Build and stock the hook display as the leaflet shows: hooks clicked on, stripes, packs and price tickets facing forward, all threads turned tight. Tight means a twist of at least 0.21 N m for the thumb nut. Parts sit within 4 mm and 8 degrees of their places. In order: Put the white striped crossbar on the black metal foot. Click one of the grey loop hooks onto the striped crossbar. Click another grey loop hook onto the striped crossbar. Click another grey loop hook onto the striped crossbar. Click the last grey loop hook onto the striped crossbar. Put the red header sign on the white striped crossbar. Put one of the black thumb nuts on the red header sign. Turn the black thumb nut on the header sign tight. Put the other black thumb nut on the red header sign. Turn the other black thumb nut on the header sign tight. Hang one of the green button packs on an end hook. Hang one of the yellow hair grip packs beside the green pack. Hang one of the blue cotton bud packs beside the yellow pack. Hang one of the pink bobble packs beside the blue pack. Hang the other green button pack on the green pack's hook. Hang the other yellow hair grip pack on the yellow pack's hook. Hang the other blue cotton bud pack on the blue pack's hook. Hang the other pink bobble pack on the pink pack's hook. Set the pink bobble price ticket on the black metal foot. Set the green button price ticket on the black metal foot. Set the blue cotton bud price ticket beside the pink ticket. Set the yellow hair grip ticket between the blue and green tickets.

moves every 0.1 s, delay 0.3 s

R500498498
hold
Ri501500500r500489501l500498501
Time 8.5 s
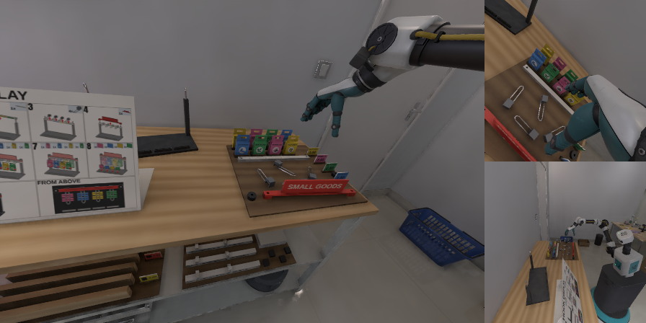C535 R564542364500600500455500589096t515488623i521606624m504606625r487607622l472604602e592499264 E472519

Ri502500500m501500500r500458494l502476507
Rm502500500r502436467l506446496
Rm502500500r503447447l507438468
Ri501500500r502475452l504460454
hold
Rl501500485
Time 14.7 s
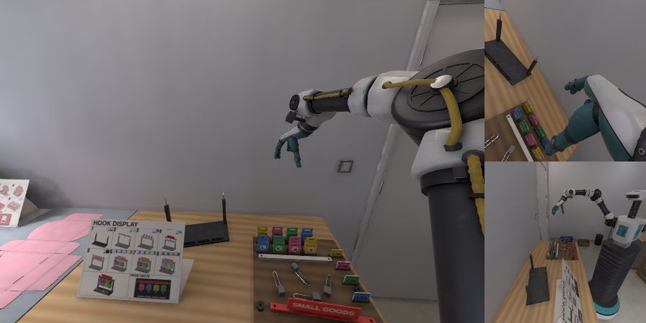C521 R544556399500600500454500589096t515488623i524605624m506606625r490540566l478539560e562506302 E472519

B509463549
B507470540
B505478530
B503485520
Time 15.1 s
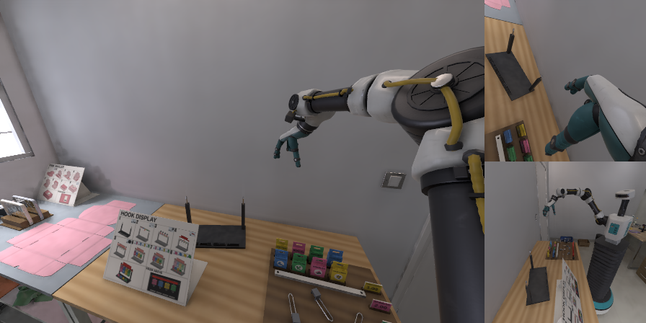C521 R543556398500600500454500589096t515488623i524605624m506606625r490540566l478539560e561505300 E472519

B501494508
hold
hold
hold
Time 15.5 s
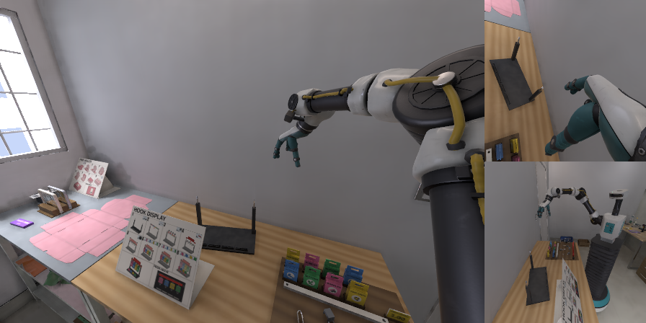C521 R543555398500600500454500589096t515488623i524605624m506606625r490540566l478539560e561505296 E472519

hold
hold
hold
hold
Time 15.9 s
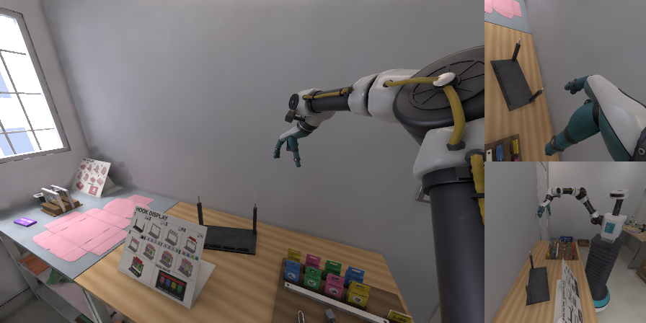C521 R544555399500600500454500589096t515488623i524605624m506606625r490540566l478539560e563506299 E472519

hold
R499498497 E499501
E483516
E455544
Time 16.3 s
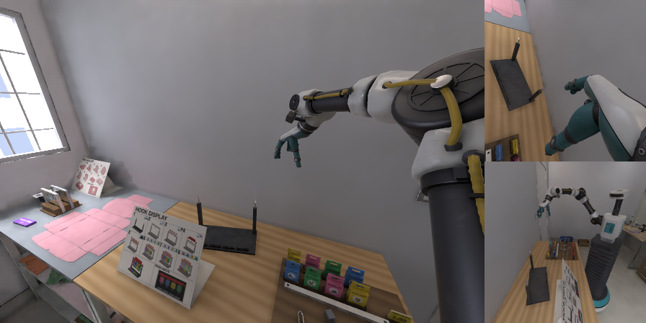C521 R544555399500600500454500589096t515488623i524605624m506606625r490540566l478539560e562506298 E472519

E425574
E407592
R499498498 E411588
E436563
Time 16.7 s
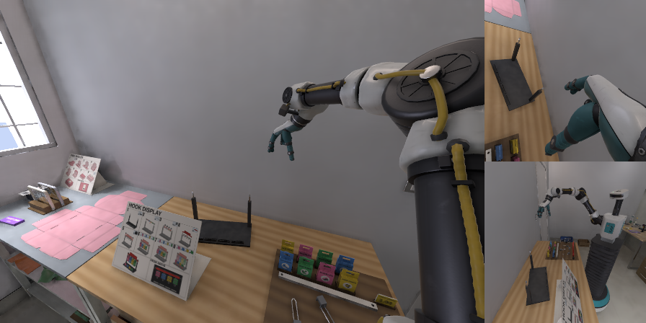C527 R526553402500600500445500583096t515488623i524605624m506606625r490540566l478539560e555503304 E466525

hold
hold
hold
hold
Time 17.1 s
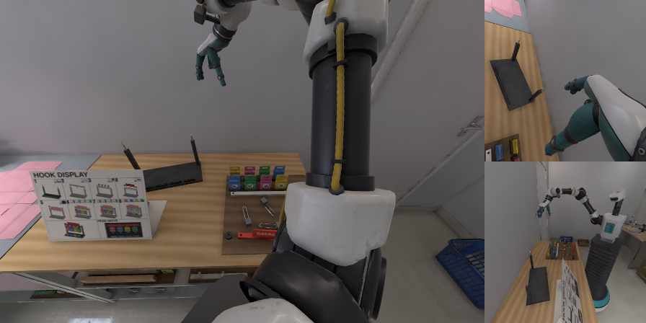C546 R463545401500600500419500559096t515488623i524605624m506606625r490540566l478539560e524495319 E446544

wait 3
R501499498
R505502499500499499500
R510506499499497498500
R517512499498496497500
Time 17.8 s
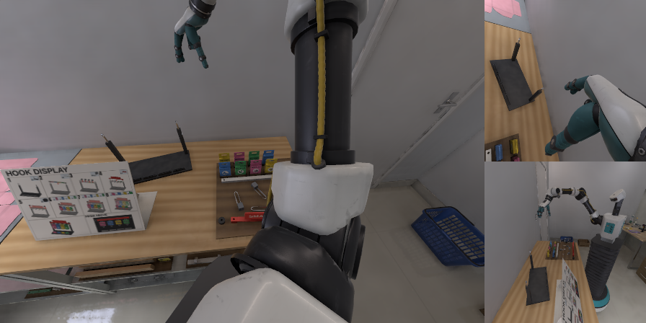C548 R458544401500600500418500557096t515488623i524605624m506606625r490540566l478539560e522494320 E444546

R523518500498494495500
R528523500498492494500
R532528498497490493500
R535532496496488493500
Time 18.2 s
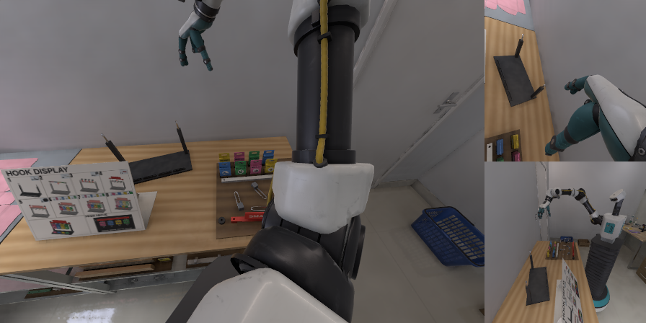C548 R464549401504600498415504553096t515488623i524605624m506606625r490540566l478539560e526497323 E444546

R537537493496485493500
R537541491495483493500
R536545488495481493500
R534546486495479494500
